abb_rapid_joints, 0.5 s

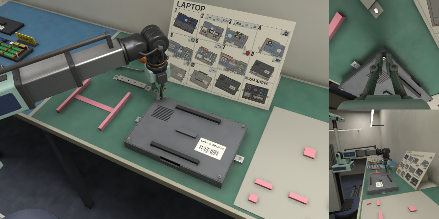R joints 38 93 120 120 0 -93 92, 598 -435 49, 0 0 -100, 76 -65 0, 7. Torso joints 577. Base. Camera -59 -847 820, 58 35 -74, 46 -88 -6
MoveAbsJ [38.4,92.8,120.3,120.3,-0.1,-92.8,91.8], vmax, fine, tool0;
g_MoveTo 7.4;
Set_torso [576.5];
Set_base [0.0,0.0,0.0];

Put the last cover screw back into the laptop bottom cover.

MoveAbsJ [38.4,92.8,120.6,120.6,-0.1,-92.8,164.4], vmax, fine, tool0;
g_MoveTo 17.6;
Set_base [0.0,-0.2,0.0];
